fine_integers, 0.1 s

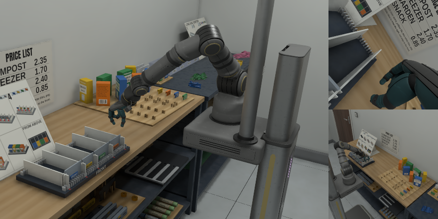R 449 216 98, -1 -18 -98, 100 1 -1, 15, tips 13 20 105, 13 59 105, 5 37 62. Base. Camera -354 1496 757, 40 -84 -36, -89 -45 6
44933,21632,9803,21255,21423,-2009,1502,1270,2023,10459,1260,5897,10516,484,3671,6206,0,0,0

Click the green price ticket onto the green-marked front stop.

46905,12906,9467,21456,21435,-1785,1248,1272,2178,10398,1265,5650,10503,479,3688,6218,-4,-16,0
